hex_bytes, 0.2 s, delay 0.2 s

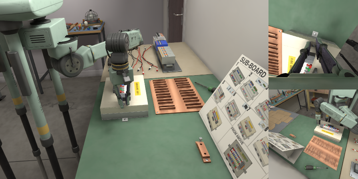R -71 447 748, 0 100 0, -95 0 -32, 16. Base. Camera 527, -3 47 88, 100 6 0

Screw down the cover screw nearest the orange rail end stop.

7FB7E28007FE7FA2D4DD9800800800
